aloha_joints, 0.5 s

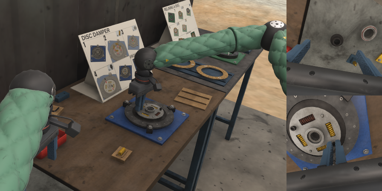R joints -42 113 34 110 -78 75 -128, 687 -506 56, 0 0 -100, 34 94 0, 8. L joints 98 35 -83 103 98 -99 69, 753 71 176, 0 0 -100, 0 100 0, 110. Torso joints 570. Camera 406 534 707, 22 -85 -48, -94 -32 12
[1.703, 0.604, -1.454, 1.789, 1.713, -1.730, 1.203, 1.00, -0.732, 1.972, 0.599, 1.914, -1.353, 1.305, -2.233, 0.07, 0.570]

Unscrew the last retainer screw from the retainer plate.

[1.702, 0.604, -1.455, 1.789, 1.713, -1.730, 1.203, 1.00, -0.746, 1.969, 0.618, 1.914, -1.361, 1.319, -2.495, 0.21, 0.570]
